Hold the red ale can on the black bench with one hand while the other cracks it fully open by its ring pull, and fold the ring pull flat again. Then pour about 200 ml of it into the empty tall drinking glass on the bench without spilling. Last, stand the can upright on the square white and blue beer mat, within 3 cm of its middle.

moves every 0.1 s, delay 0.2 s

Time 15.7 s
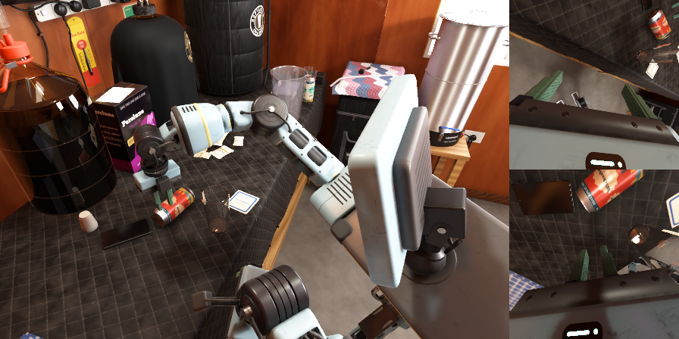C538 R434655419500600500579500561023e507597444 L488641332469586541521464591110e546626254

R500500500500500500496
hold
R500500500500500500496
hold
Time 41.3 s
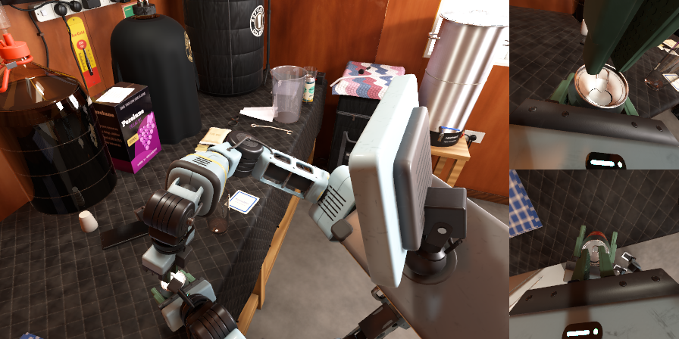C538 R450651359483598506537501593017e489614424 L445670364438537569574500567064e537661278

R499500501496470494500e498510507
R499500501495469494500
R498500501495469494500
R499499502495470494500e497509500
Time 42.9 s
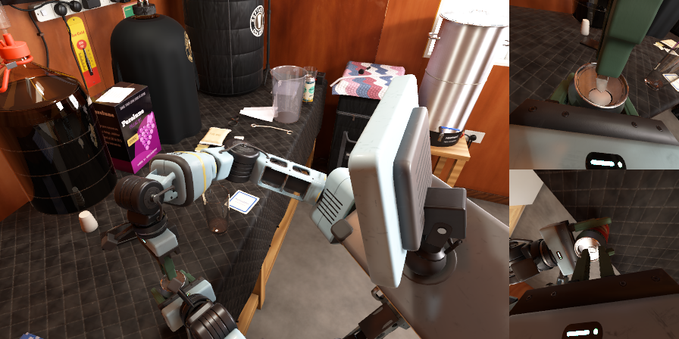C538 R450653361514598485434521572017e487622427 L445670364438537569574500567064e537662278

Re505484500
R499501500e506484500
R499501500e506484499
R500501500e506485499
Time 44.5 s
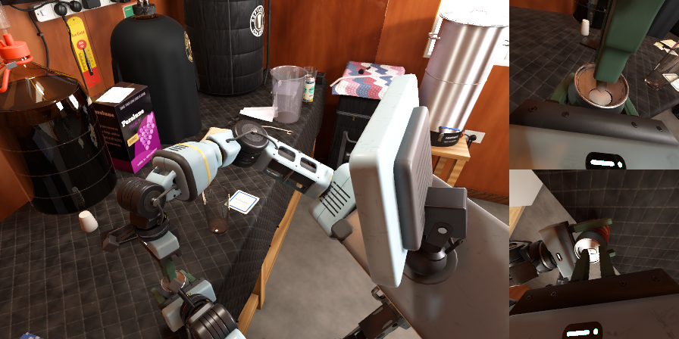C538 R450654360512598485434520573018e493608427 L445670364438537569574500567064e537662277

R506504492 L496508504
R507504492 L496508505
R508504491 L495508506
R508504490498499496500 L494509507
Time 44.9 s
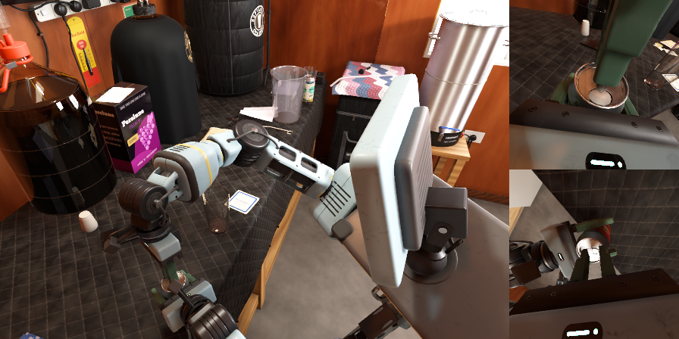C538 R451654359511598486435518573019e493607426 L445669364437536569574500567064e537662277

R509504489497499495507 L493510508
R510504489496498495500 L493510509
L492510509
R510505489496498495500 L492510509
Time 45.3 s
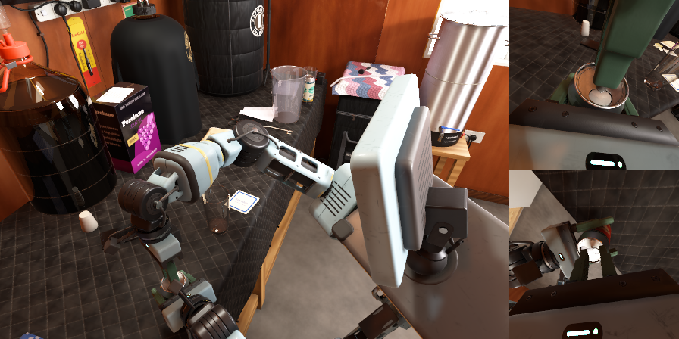C538 R451654359512598486435518574021e493607426 L445669364437536569574500567065e537662277

R510505488 L492510509
hold
hold
R510504489492498491500 L492511510
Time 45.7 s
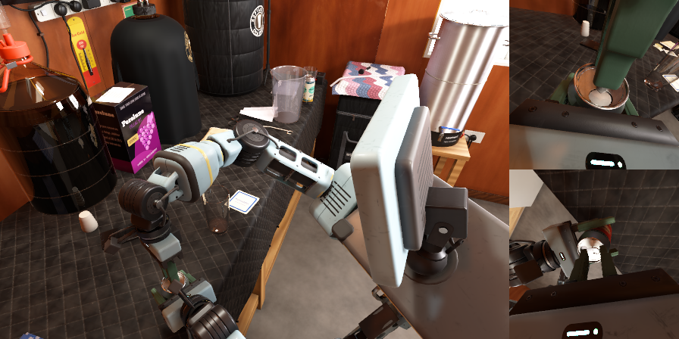C538 R451654359512598485435519574022e493607426 L445669364437536569574500567065e537662277

R510503489488498488500
R510503489488499488500
R510503489490499489500
R510503488491498490500
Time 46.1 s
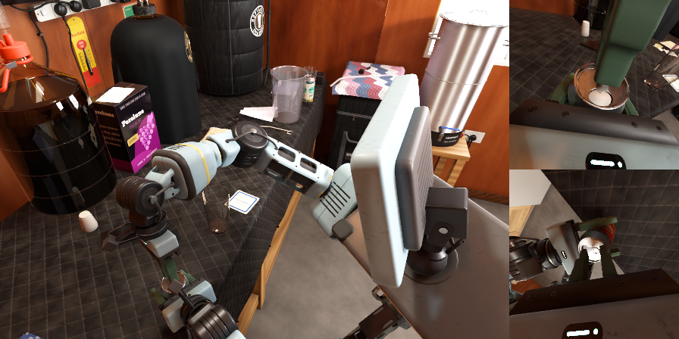C538 R451653359518596478436529572022e492609427 L445670364437536569574500567065e537662277

R510504489491498491500
R510504489492498491500
R510504489493498491500
R510504488493498492500
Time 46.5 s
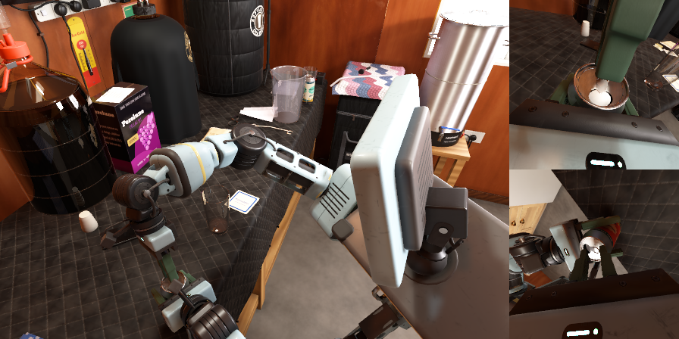C538 R451653359525592470439539569021e491612429 L445670364437536569574500567065e537662278

R510504488493498493500
R510504489493498493500
R510504489493498492500
R510504489493498492500
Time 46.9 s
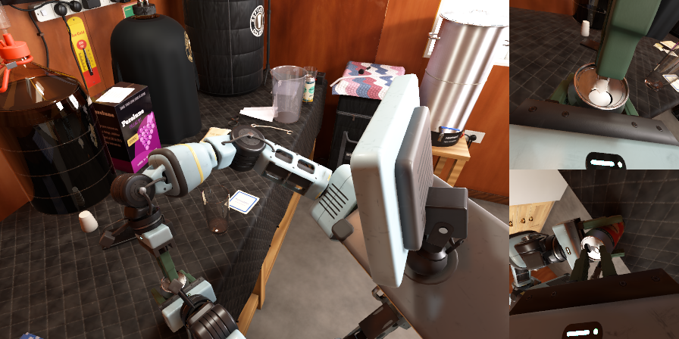C538 R451653359529589465441545567021e491614430 L445670364437536569574500567064e537662278

R510504489494498493500
R510504488494498493500
R510504488494498493500
R510504488494498493500
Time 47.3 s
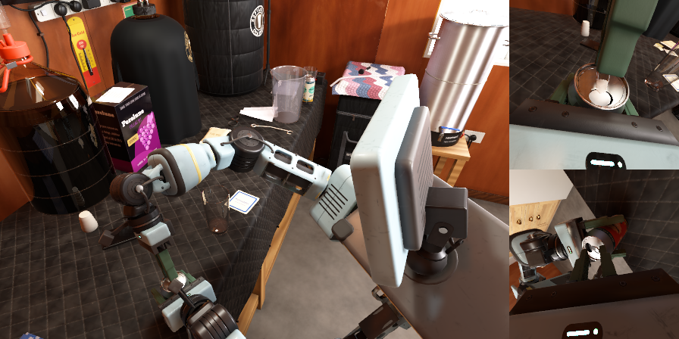C538 R451652359533586461443551565021e490615430 L445670364437536569574500567064e537662278

R510504489494497493500
R510505489494497493500
R510505488494498493500
R510504488494498494500
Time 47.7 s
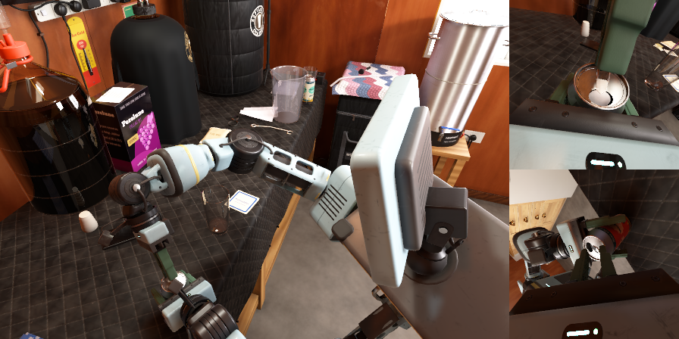C538 R451652359536583458445556562020e490617431 L445670364437536569574500567065e537662278

R510504488495498494500
R510504489495498494500
R509502489494498494500 L493510509
R509502489494498494500
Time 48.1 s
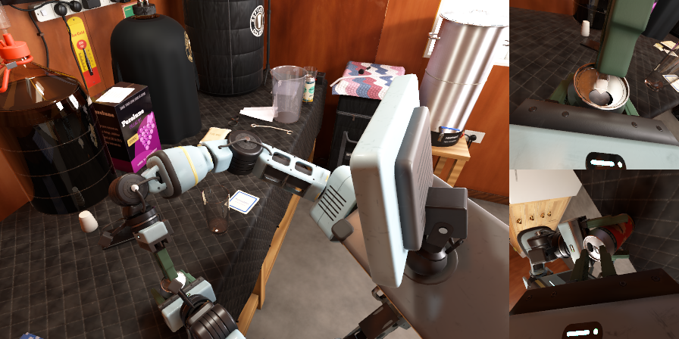C538 R451653359539580454447560560020e489618431 L445670364437536569574500567065e537662278

R509502489495498494500
R509502489495498494500 L493510509499501499504
R509502490494498494500
R509501490494498494500
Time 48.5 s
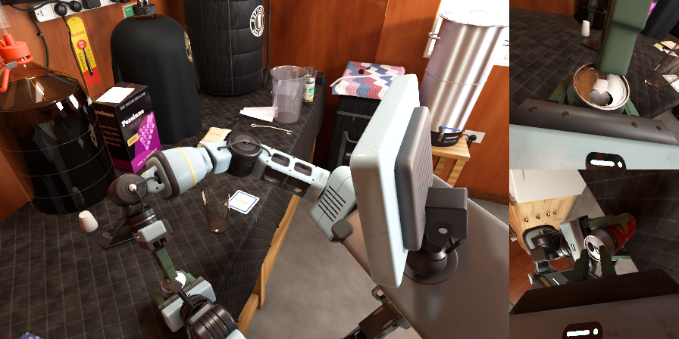C538 R451653359542576451450565557020e489620431 L445670364437536569574500567066e537662278

R509501490494497494500
R509501489494497494500 L493510509499500499500
R509501489494498494500
R509501489494498493500
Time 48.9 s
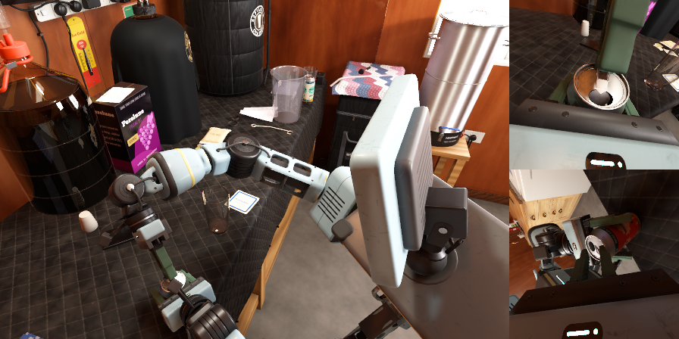C538 R451653359545572448452569554020e489621432 L445670364437536569574500567066e537662278

R509500489494498494500
R509500489495498495500
hold
hold
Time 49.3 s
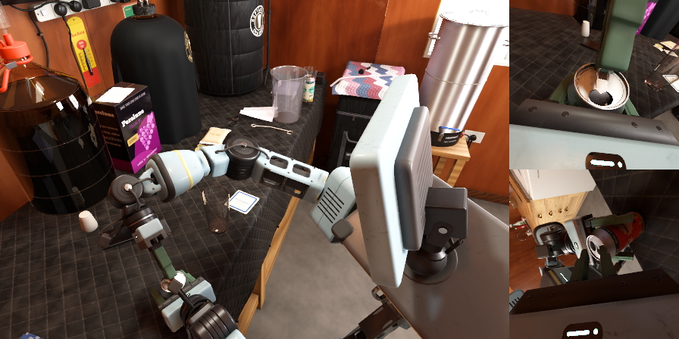C538 R451652359548568444455574551020e488623432 L444670364437536569574500567065e537662278

hold
R509500489495498496500
R509499489493498494500
R509498490493497493500
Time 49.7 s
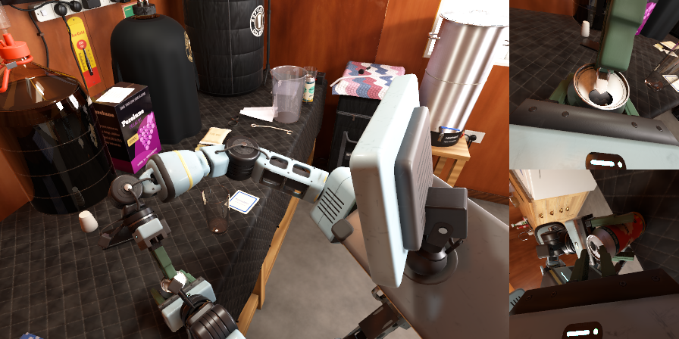C538 R451652359549567444456574550020e488623432 L445670364437536569574500567065e537662278

R509498489493497493500
R509497489493498493500
R509496489493498494500
R509496490493498494500
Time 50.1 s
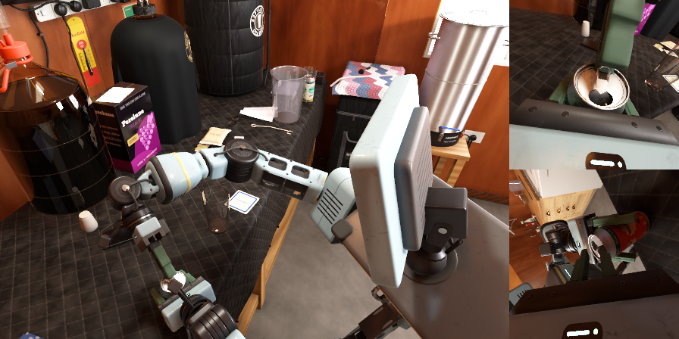C538 R451652359552561440460579546020e488625432 L444670364437536569574500567066e537662278

R509495489493498494500
R509495489493498494500
R510494489494498495500
R510493489494498495500
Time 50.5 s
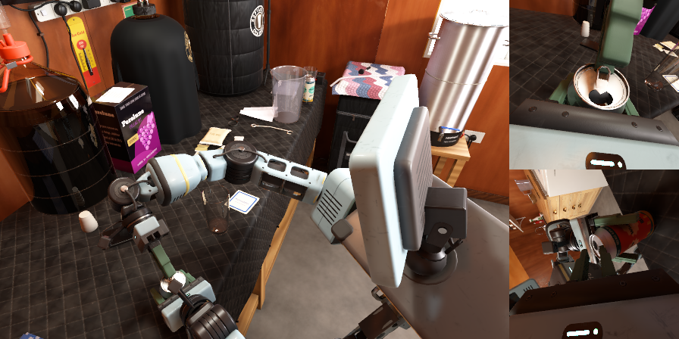C538 R451652359555556437464583542020e487627432 L444669364437535569574500567066e537662278

hold
R510493489495497496500
R510492489
hold
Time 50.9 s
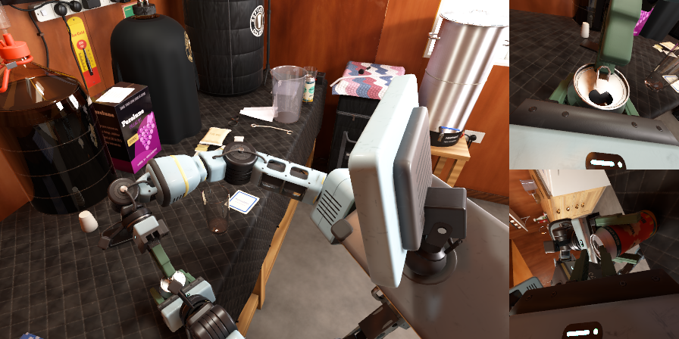C538 R451652359555553436465585540021e487628432 L444669364437535569574500567066e537663278

hold
hold
R510491489
hold
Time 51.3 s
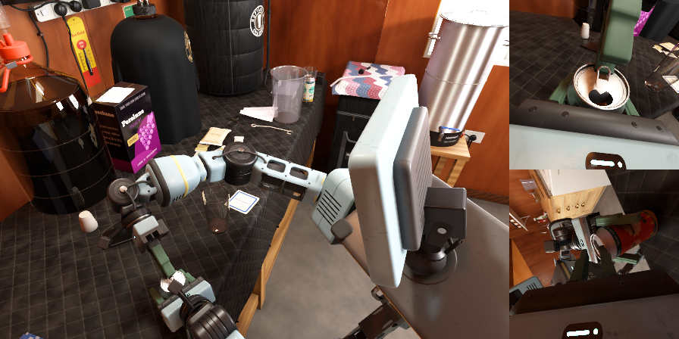C538 R451652359556553436465585540021e487628432 L444669364437534569574501567066e537663278

hold
hold
hold
R509494490499498499500e499503499 L496511507
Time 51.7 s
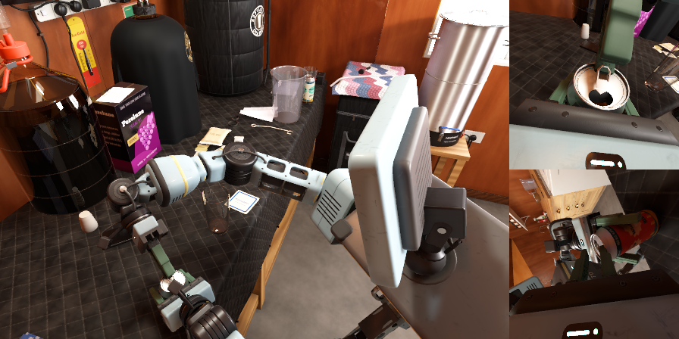C538 R451652359556553436465585540021e487628432 L444669364437534570574501567066e537663278

R508497492502498502500e500498499 L497511506
R506499493503498504500e501495499 L498510505
R504501495505498505500 L498509504
R502501496507498506500 L498508504
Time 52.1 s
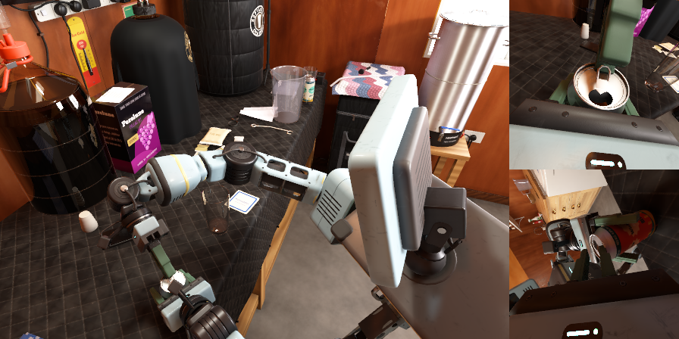C538 R451652359554558439462582544019e487627432 L444669364437534570574501567065e537663278

R502502497508499508500 L499507503
R501502498509499509500 L500506502
R500502500510499509500 L501506501
R499502500510499509500
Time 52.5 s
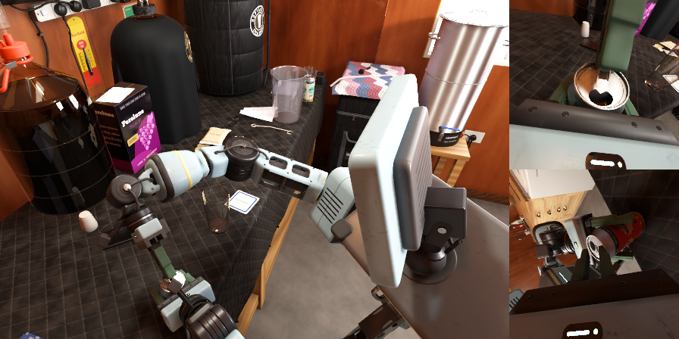C538 R451653359547570447453571552018e488623431 L444670364437535569574501567065e537662278

R499502500510500509500 L501505501
R499502500510500509500
R499501500510500510500 L501505500
R499501500511500510500
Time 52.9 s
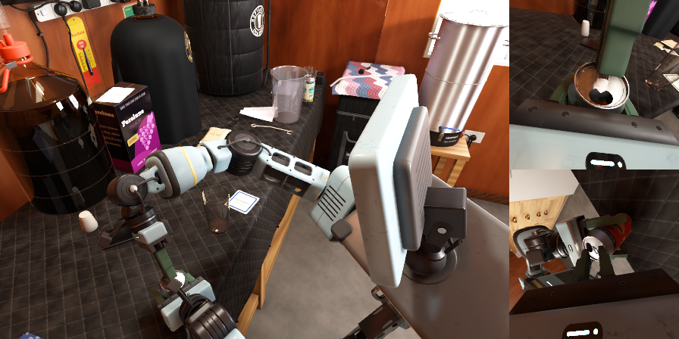C538 R451653359537583459444556562017e489618430 L444670364437536569574501567065e537662278

R499500500511500510500
R499498500510499510500 L501505500500500499504
R499497500509500509500
R499494501508500508500 L501505501
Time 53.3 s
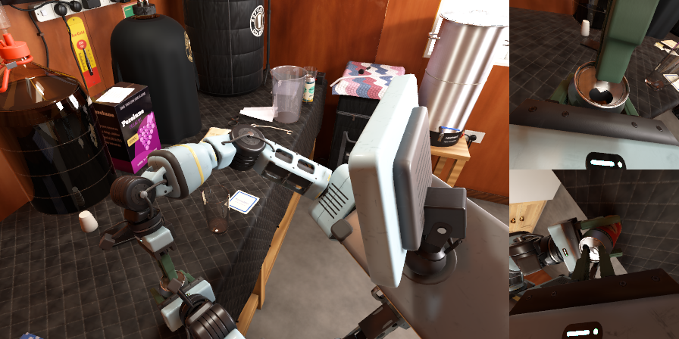C538 R451654359525593473438537569017e491612428 L444670364437536569574501567064e537662278

R498491501507500506500
R498488501505500506500e501493494 L501505500499500499500
R499488500504500505500
R500496501503500503500
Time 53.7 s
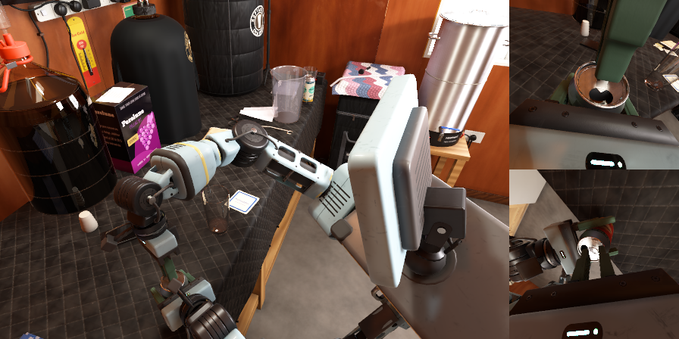C538 R450652360515597484435522572017e493607426 L444670364438536569574500567064e537662278

R500500500502500501500
hold
hold
R498502502501500501483
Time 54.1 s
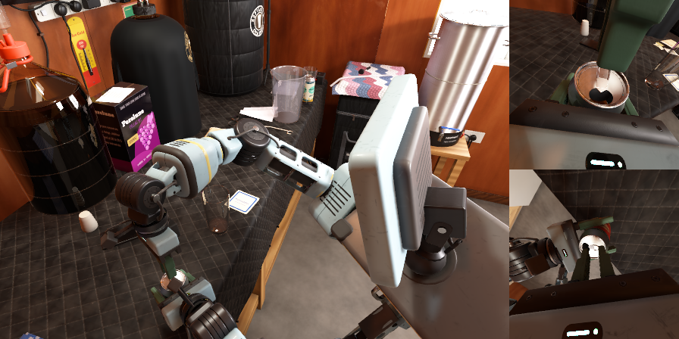C538 R450650360511599487434517573017e493606425 L444670364438537569574501567064e537662278

R497504503503500502500
R499506502503500503500
R500507500502500502500
R500507500502500501500
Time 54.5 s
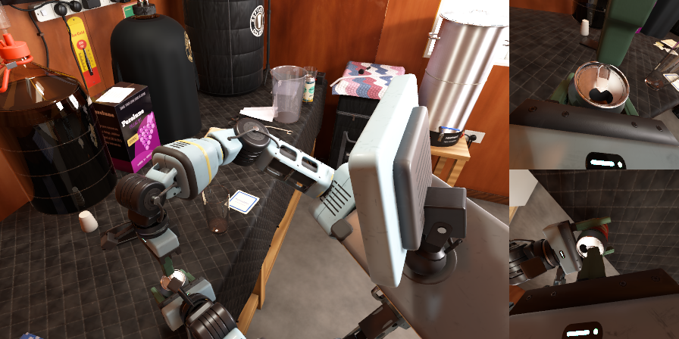C538 R449651361509599490434514574000e494605425 L444670364438537569574501567064e537662278

R500508499502500501500
R501507499501500502500
R502507498501499501500
R501505499
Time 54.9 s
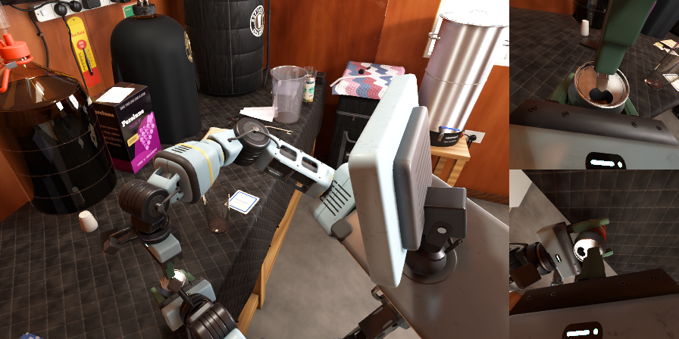C538 R450654361507600493434510574000e494605425 L445670364438536569574501567064e537662278

hold
R500504499500500500500
hold
R500503499 L500505500499500499540
